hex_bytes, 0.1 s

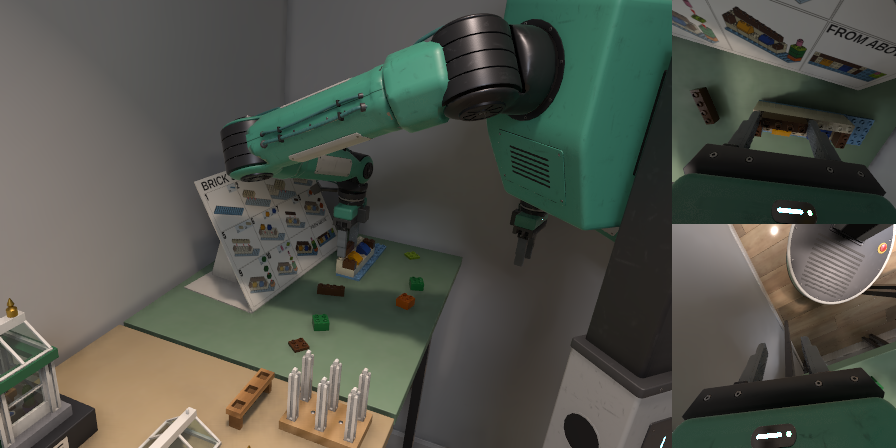R 503 525 1140, 1 100 -1, -61 0 -79, 50. L 69 545 1177, 1 100 0, 39 0 92, 70. Base. Camera 608, 3 38 92, 100 -7 0

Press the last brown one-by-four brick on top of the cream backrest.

8008008008008008008C78008008008008008005E0800800800
